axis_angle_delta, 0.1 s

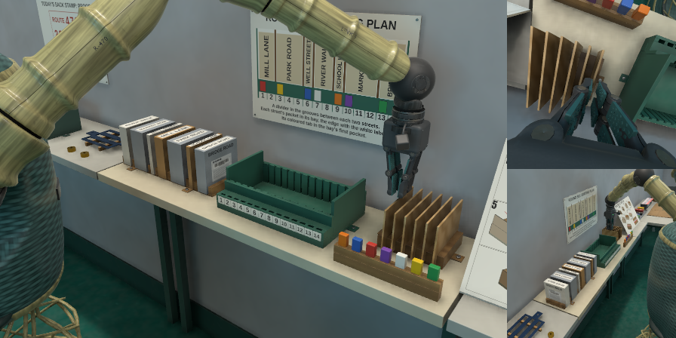R 894 -203 131, 0 0 -100, -52 86 0, 10. Base. Camera 294 -976 585, 30 87 -40, 94 -33 -3

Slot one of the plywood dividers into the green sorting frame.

position: 0.1 0.0 -1.3
base: 0.0 0.0 0.0
